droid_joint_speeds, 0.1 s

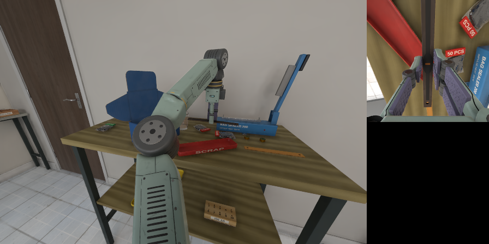R joints -30 124 72 53 74 114 -112, 798 -30 1205, 15 -3 -99, 97 -18 16, 18. Torso joints 616. Base. Camera 247 16 1387, 93 15 -34, 16 -99 0

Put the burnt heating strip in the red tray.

[0.00, 0.01, 0.00, 0.01, 0.00, 0.00, -0.01, 0.90, 0.000, -0.050, 0.057, -0.02]
